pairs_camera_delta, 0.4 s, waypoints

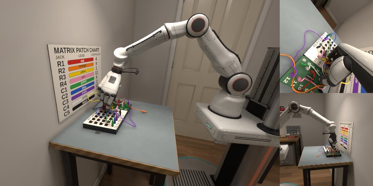R -180 65 789, -26 75 61, -21 57 -79, 46, tips 21 20 177, 21 113 178, 9 62 105, -14 57 94, -31 55 84. Base. Camera 413, 9 -94 -34

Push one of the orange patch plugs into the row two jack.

position x=+8 y=+8 z=+3 rotation rx=+0.6 ry=+0.0 rz=+0.2 grip=-1 thumb thumb_x=+0 thumb_y=+0 thumb_z=+0 index index_x=+0 index_y=+0 index_z=+0 middle middle_x=+0 middle_y=-1 middle_z=-1 ring ring_x=+0 ring_y=+0 ring_z=+0 little little_x=+0 little_y=+0 little_z=+0 | base forward=+0 left=+0 turn_left=+0.0
